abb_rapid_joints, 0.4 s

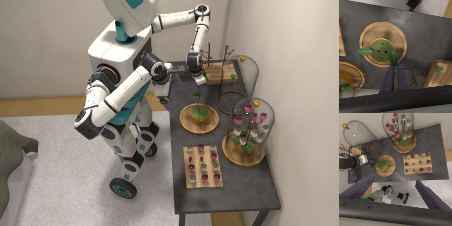R joints 124 63 -85 114 -58 90 -129, 385 -191 446, 21 37 -90, 18 -92 -34, 128. L joints 100 31 -106 118 81 -85 -54, 414 137 173, 18 15 -97, -63 78 1, 9. Torso joints 389. Base. Camera 677 -1008 1336, -24 61 -75, 93 36 -1
T_ROB_R: MoveAbsJ [124.4,63.0,-84.7,114.4,-57.9,89.6,-129.0], vmax, fine, tool0;
T_ROB_R: g_MoveTo 128.0;
T_ROB_L: MoveAbsJ [99.6,31.3,-106.1,117.6,81.3,-84.5,-54.3], vmax, fine, tool0;
T_ROB_L: g_MoveTo 9.2;
Set_torso [389.0];
Set_base [0.0,0.0,0.0];

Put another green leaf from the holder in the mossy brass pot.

T_ROB_L: MoveAbsJ [94.3,22.7,-108.0,115.5,74.5,-80.2,-60.1], vmax, fine, tool0;
T_ROB_L: g_MoveTo 8.5;
